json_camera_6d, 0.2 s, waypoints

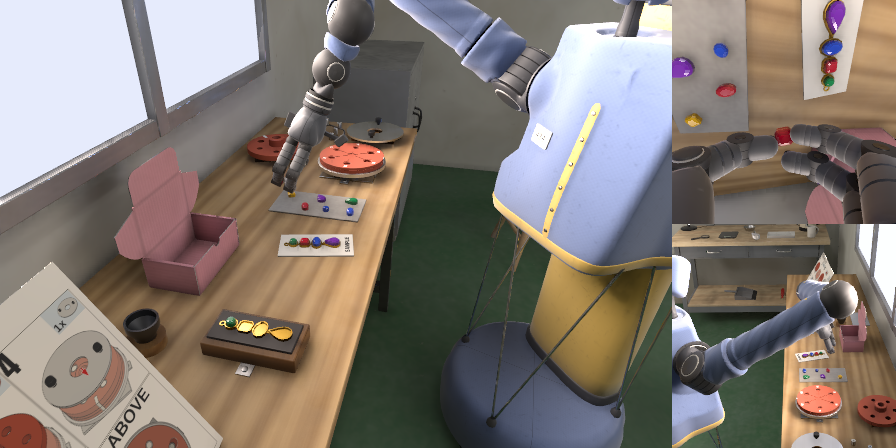R -110 -83 990, -39 85 35, -16 31 -94, 7, tips 0 -18 159, 15 15 160, -15 8 159. Base. Camera 1361, 0 -85 -52
{"arm": {"position": [-0.110, -0.083, 0.990], "rotation": [0.908, 0.418, -0.019, -0.163, 0.312, -0.936], "gripper": 0.007, "thumb": [0.000, -0.018, 0.159], "index": [0.015, 0.015, 0.160], "middle": [-0.015, 0.008, 0.159]}, "base": [0.000, 0.000, 0.000]}

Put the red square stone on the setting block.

{"arm": {"position": [-0.109, -0.081, 0.957], "rotation": [0.844, 0.449, 0.293, 0.135, 0.352, -0.926], "gripper": 0.000, "thumb": [0.000, -0.015, 0.157], "index": [0.015, 0.011, 0.158], "middle": [-0.015, 0.008, 0.159]}, "base": [0.000, 0.000, 0.000]}
